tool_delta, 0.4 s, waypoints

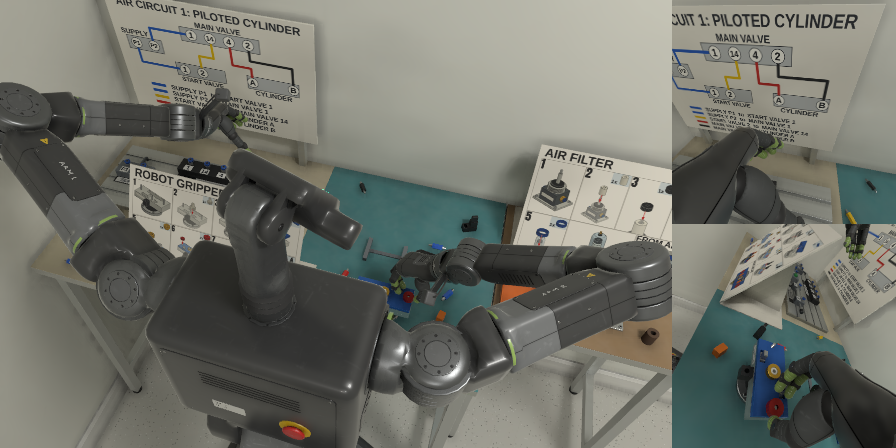R 163 1063 680, -1 100 0, -75 0 66, 29, tips 15 25 124, 24 68 125, 6 69 126, -10 40 66, -21 39 59. L -211 887 996, 57 81 13, 22 0 -98, 96, tips 15 12 123, 21 -106 124, 4 -106 125, -13 -107 122, -28 -104 102. Base. Camera 1159, 0 77 64, 100 0 0

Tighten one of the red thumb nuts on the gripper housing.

R498500501500500473500t500500500r500500500l500500500 L499499500500500500500 B500500500
